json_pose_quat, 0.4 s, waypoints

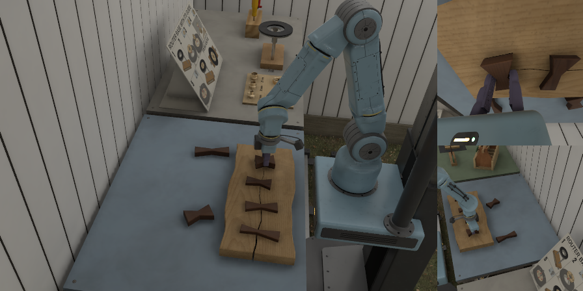R 360 84 59, 0 -1 -100, -16 99 -1, 26. Camera 388 1124 970, 9 -76 -64, -99 -14 3
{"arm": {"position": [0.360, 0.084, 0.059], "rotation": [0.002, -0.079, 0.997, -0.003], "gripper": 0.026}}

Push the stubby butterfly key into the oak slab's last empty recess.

{"arm": {"position": [0.360, 0.084, 0.049], "gripper": 0.000}}
